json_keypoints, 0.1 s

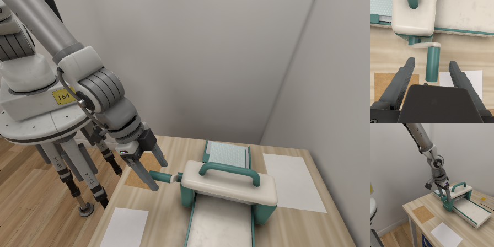R 531 184 162, 27 22 -94, 64 -77 0, 59. Camera 782 88 550, -61 45 -65, 60 80 -1
{"arm": {"points": [499.3, 158.4, 274.5, 506.0, 215.0, 161.7, 556.5, 153.9, 161.9]}}

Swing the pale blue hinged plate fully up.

{"arm": {"points": [463.1, 171.5, 299.4, 471.3, 230.5, 187.8, 522.1, 169.1, 187.6]}}
